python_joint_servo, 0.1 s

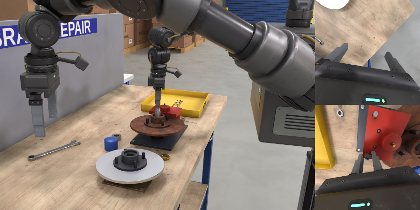R joints 106 51 -117 103 -74 7 125, 503 -393 113, 0 0 -100, -27 96 0, 25. L joints 123 23 -131 72 -74 37 149, 620 313 271, 0 0 -100, -27 96 0, 110. Torso joints 733. Base. Camera 234 946 544, 19 -93 -31, -98 -21 3
right.servo_j([1.851, 0.887, -2.034, 1.792, -1.293, 0.120, 2.178])
right.gripper.move(0.025)
left.servo_j([2.141, 0.400, -2.289, 1.253, -1.289, 0.642, 2.601])
left.gripper.move(0.110)
torso.move(0.733)
base.move(0.000, 0.000, 0.000)

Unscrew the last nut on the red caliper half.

right.servo_j([1.857, 0.884, -2.038, 1.795, -1.293, 0.122, 2.336])
left.servo_j([2.142, 0.402, -2.289, 1.254, -1.289, 0.642, 2.600])
